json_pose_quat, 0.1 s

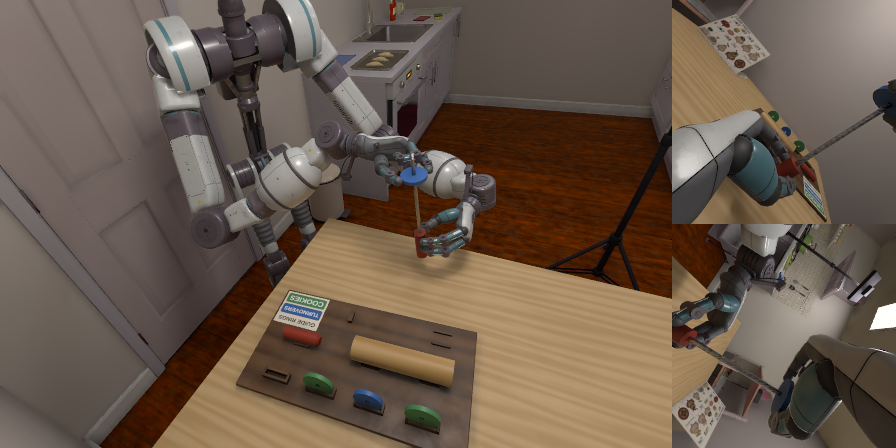R 683 108 321, 96 -28 -2, 28 95 12, 35, tips 22 20 153, 21 94 154, 9 55 79. L 702 138 117, -37 -92 -15, -93 37 1, 23, tips 21 -36 153, 30 -79 155, 5 -80 155. Base. Camera 1195 -381 773, -68 36 -64, 55 83 -11
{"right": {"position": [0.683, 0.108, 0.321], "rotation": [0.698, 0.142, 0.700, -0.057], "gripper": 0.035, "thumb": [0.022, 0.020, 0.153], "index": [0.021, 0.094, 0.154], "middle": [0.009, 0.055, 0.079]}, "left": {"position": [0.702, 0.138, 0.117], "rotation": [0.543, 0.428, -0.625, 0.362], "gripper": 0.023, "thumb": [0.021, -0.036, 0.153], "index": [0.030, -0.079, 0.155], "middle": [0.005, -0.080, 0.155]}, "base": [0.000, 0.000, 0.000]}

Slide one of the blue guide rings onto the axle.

{"right": {"position": [0.684, 0.112, 0.282], "rotation": [0.698, 0.144, 0.699, -0.055], "gripper": 0.019, "thumb": [0.022, 0.029, 0.152], "index": [0.022, 0.086, 0.153]}, "left": {"gripper": 0.009, "thumb": [0.024, -0.073, 0.138], "index": [0.029, -0.056, 0.146], "middle": [0.006, -0.067, 0.150]}}
